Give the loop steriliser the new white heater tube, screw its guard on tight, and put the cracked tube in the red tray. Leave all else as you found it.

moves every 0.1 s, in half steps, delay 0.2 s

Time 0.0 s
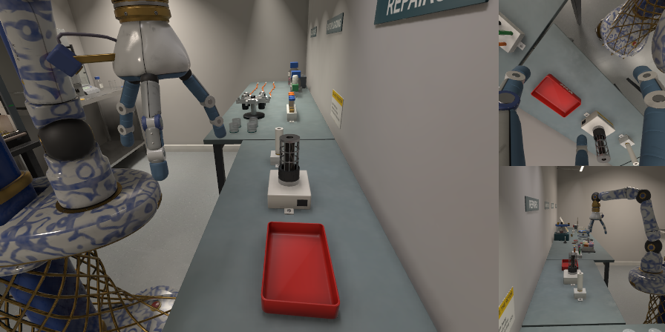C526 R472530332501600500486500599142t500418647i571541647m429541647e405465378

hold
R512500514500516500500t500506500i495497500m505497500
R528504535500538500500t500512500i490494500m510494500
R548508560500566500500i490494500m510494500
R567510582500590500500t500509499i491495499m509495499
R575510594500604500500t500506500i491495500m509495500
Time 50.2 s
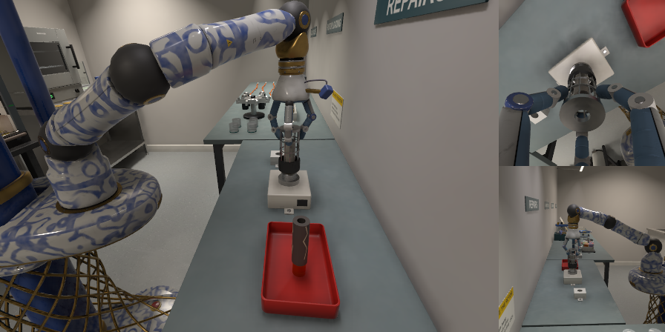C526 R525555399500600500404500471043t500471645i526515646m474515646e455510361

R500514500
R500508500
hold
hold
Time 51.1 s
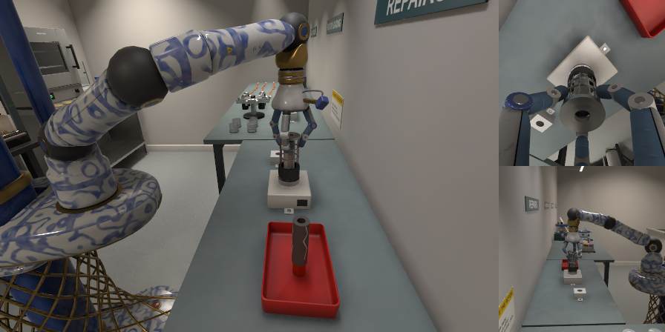C526 R524558399500600500400500497043t500471645i526515646m474515646e455510360

R498502501497620499500e495484507
R499502503499622498500
R499502503500622500500
R501502502500620500500i468484482e495482512
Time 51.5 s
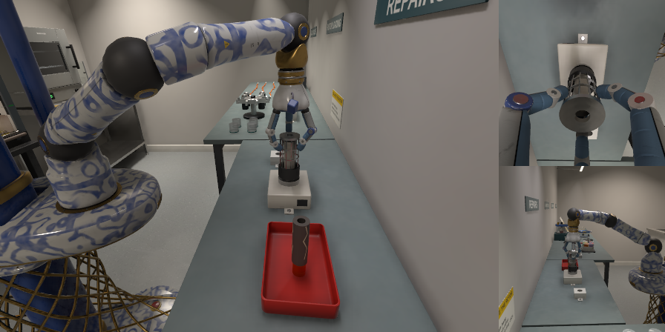C526 R524558399500600500433501575043t500471645i526514646m475515646e453506361

R501502502500620500500
R501502502499622498500
R502502504500622500500e496484514
R502502504500620500500
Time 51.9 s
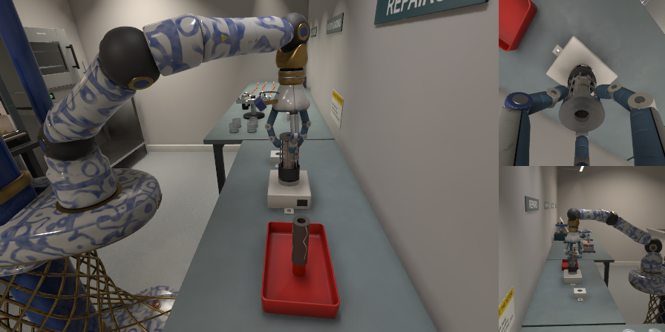C526 R524558399500600500517500599043t500470645i526515646m474515646e451501364

R504502503499620498500
R504502503499620498500e494484514
R503502501501620497500
R503502501502620499500
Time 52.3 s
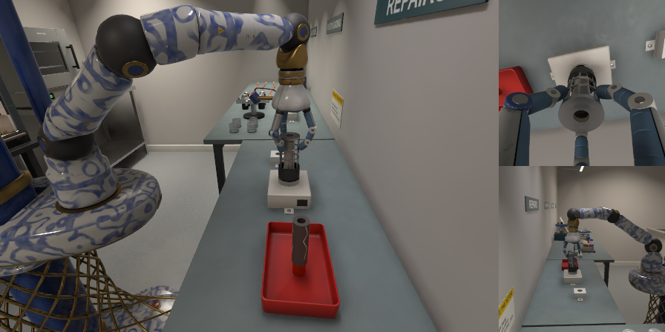C526 R524559399500600499588500548043t500470645i526514645m474514646e450497367

R503502501500622500500e496486518
R503502501499622498500i470484483
R503502501499620498500
R503502501499620498500e494488519
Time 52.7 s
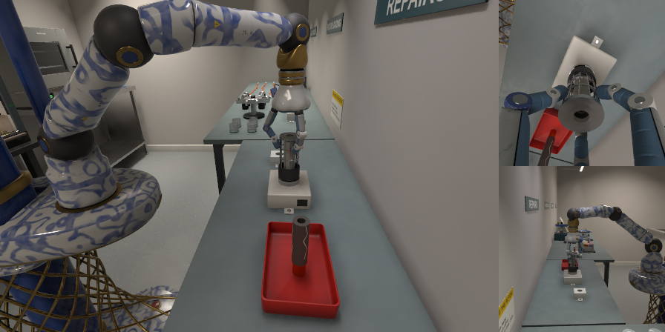C526 R525559399500600500592500462043t500470645i525514645m474514646e449494371

R503502501499620498500
R502500499499620498500
R502500499499620498500
R502502499499620498500e496488518
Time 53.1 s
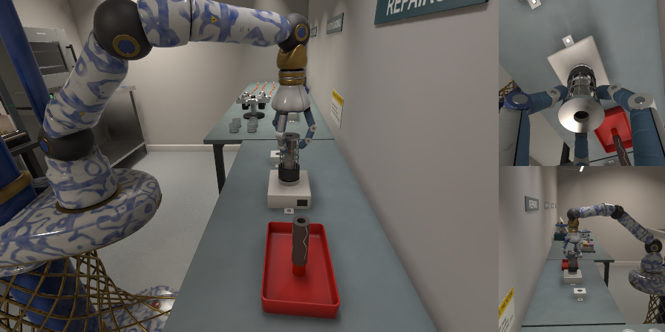C526 R525559399500600500528500404043t500470645i525515645m474514646e447490375

R502500499499620498500
R502500499499620498500i471482483m531483482
R500500500499616498500
R500500500500590500500
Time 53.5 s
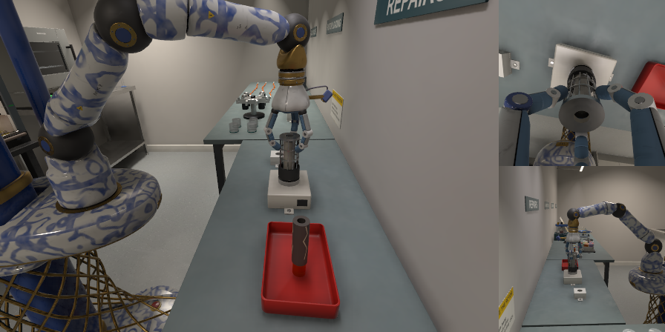C526 R525559399500600500442500418043t500470645i525515645m474514646e446488380

R500502500498562501500e498492526
R500504500498548501500e495486559
R500504500498544501500e494486590
R500502500498544501500e495496600
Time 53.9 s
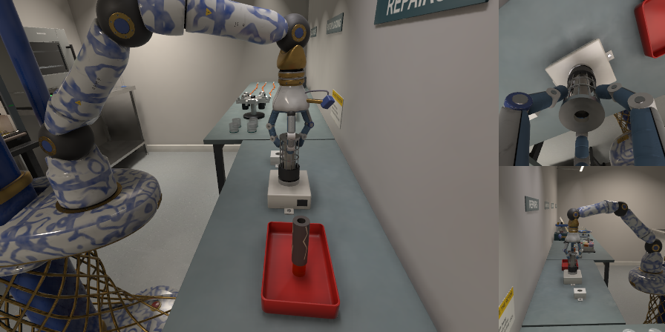C526 R524559399500600500406500466043t500470645i526514645m474515646e445485388

R500500500499530498500i469484483m529482483e496500573
R500498500499512498500
hold
hold
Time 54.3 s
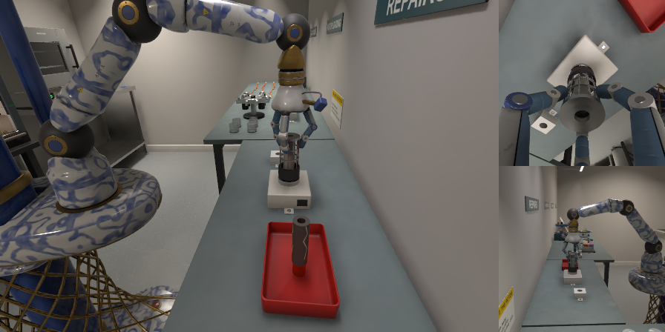C526 R524559399500600500400500492043t500470645i526514645m475515645e444484402

R500500500498496501500t500515495i480489492m519488492
R500500500500494500500t500503499i496498499m504498499
R500500500500494500500t500499500i501500500m500501500
R500500500500494500500t500499500i501500500m499501500
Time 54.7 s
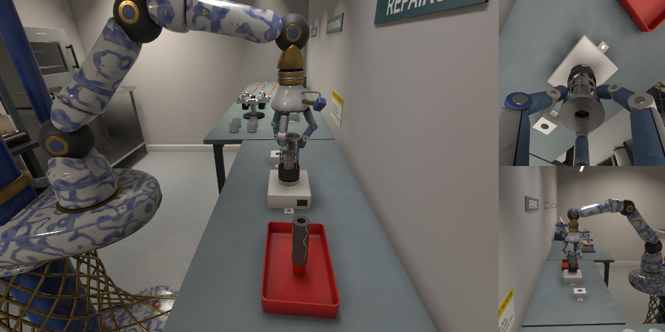C526 R524559399500600500400500491044t500470645i526515646m474515646e444484402

R500500500500492500500t500498500i501500500m499501500
R500500500500486500500t500498500i502500500m499501500
R500502500500470500500t500498500
R500500500500450500500i502500499m499501499
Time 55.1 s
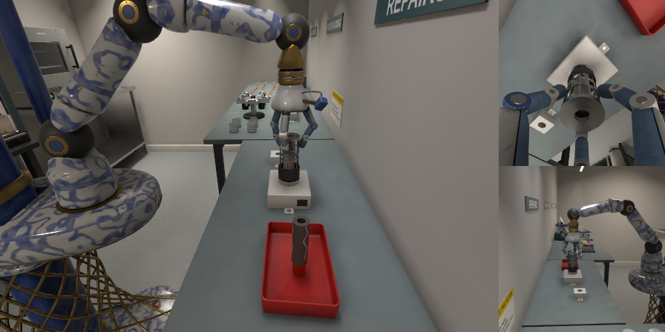C526 R524559399500600500401500485049t500467646i528516646m472516646e444484401

R500500500501420502500
R501500502501396502500t500501500
R502500499500384500500t500499501i501501501m498501501
R500498500500382500500
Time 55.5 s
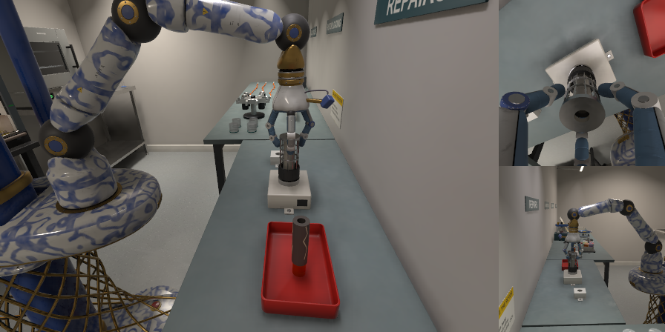C526 R524559399500600500419500442052t500466646i530516645m471517645e444484399

R500498500500382500500t500498500i501502501
R500500500501382502500
R500500500501382502500t500499500
R500500500501382502500
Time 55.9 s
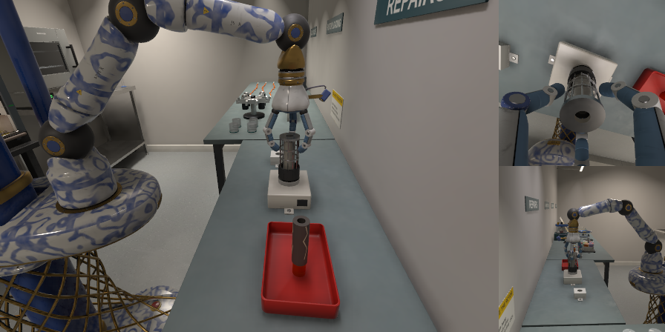C526 R525559399500600499494500400055t500465646i531517646m469518646e444484395

R499500498501382502500
R500500500501382502500e501502472
R500500500502382499500
R500500500503382501500
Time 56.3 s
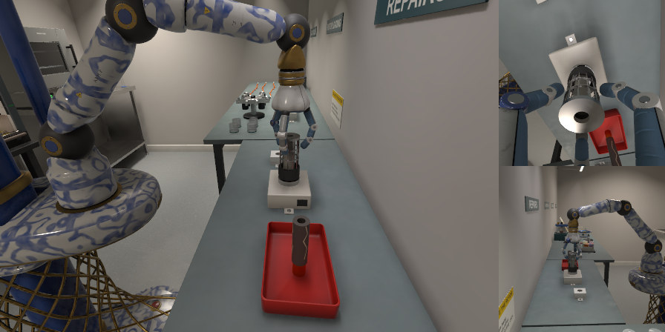C526 R525559399500600499573500432056t500464646i531518646m469518646e445485390

R500500500501382502500
R500500500500382500500
R500500500500382500500
R500500500501382502500
